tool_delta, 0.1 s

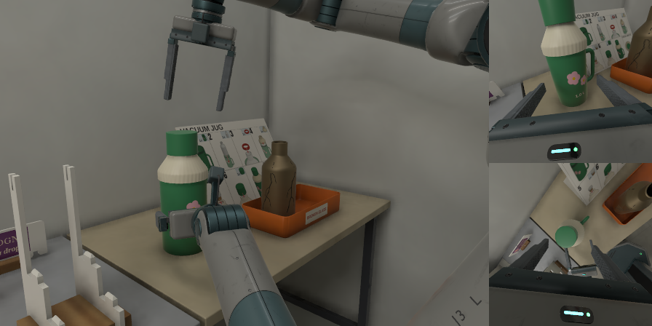R -112 31 822, -19 98 8, 97 20 -10, 108. L -116 277 761, -32 24 92, 94 0 33, 128. Camera 387, 0 21 98, 100 0 0

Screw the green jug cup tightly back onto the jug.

R492537471515505468500 L504502459500500500500
